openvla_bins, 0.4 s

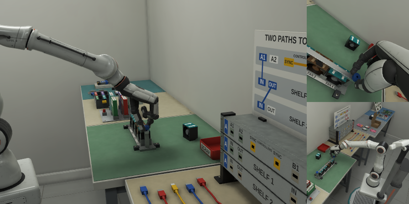R -31 95 1323, 8 96 26, 97 -14 21, 0, tips 6 51 177, 36 79 177, 10 63 98, -14 59 88, -31 57 80. Base. Camera 530, -4 -97 -25

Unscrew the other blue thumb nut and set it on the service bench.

128 128 128 128 128 128 7 122 115 130 132 140 131 128 128 128 128 128 128 128 128 128 128 128 128
